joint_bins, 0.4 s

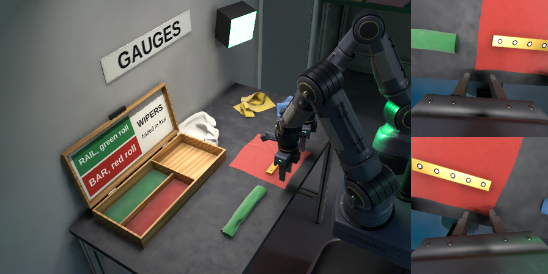R joints -33 38 -19 119 -15 32 10, 379 -106 63, 0 0 -100, 34 -94 0, 42. L joints -26 36 -6 120 -27 34 44, 363 88 69, 0 0 -100, -1 -100 0, 42. Torso joints 492. Base. Camera -31 1070 1068, 48 -63 -62, -82 -56 -7

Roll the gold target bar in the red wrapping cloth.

117 129 110 138 146 117 157 98 125 136 128 125 128 124 133 98 128 128 128 128
